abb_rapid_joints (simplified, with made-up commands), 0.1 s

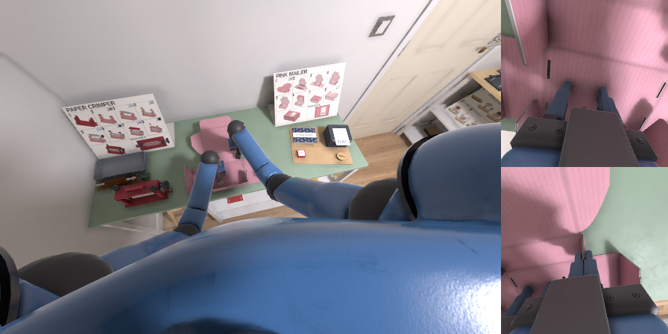R joints -19 24 68 -3 -87 19, 574 -64 862, 11 -3 -99, 0 -100 3, 6. L joints -20 8 82 -3 -83 21, 487 75 816, 13 0 -99, 1 -100 0, 50. Torso joints 764. Base. Camera 88 -15 1668, 42 -10 -90, -22 -97 0
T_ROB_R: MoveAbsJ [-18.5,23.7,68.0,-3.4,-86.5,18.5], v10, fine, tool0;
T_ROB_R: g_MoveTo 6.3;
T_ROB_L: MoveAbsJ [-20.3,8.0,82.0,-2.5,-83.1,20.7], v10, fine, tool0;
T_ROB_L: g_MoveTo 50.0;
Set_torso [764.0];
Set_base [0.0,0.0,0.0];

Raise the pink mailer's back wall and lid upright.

T_ROB_R: MoveAbsJ [-22.1,16.0,79.3,-8.5,-84.1,23.3], v500, fine, tool0;
T_ROB_R: g_MoveTo 0.0;
T_ROB_L: MoveAbsJ [-20.2,8.0,79.9,-2.8,-80.4,21.6], v100, fine, tool0;
